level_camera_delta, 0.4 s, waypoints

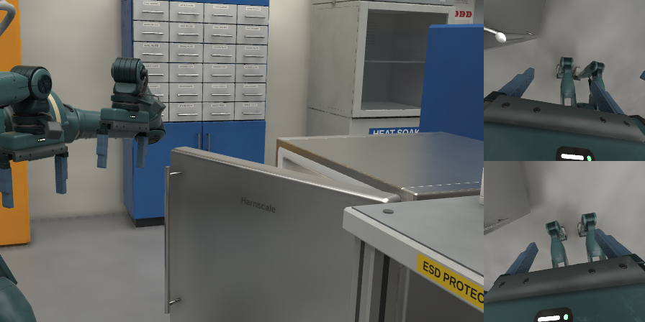R -381 297 1040, 0 100 0, -53 0 -85, 110. L -265 283 1274, -5 99 -16, -56 -16 -81, 110. Camera 1211, 1 21 98, 100 -3 0

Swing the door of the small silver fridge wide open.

R446500486500500500500 L551451498505508486500
